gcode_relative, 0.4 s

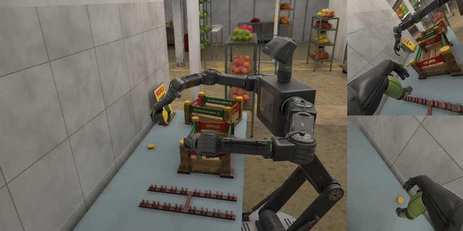R 638 -138 210, 4 1 -100, 100 8 4, 58, tips 15 10 124, 24 83 126, 6 83 125, -10 40 66, -22 39 59. L 502 294 238, 7 -40 -91, -18 90 -41, 26, tips 15 -26 125, 24 -67 125, 6 -67 125, -10 -40 66, -21 -39 59. Base. Camera 618 1231 804, -3 -92 -39, -100 7 -7

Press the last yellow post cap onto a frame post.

T1 G91 G1 X58.0 Y-50.6 Z-47.9 A0.0 B0.3 C-2.5 S57.7
T2 G91 G1 X0.0 Y0.0 Z0.0 A0.0 B0.0 C0.0 S26.3
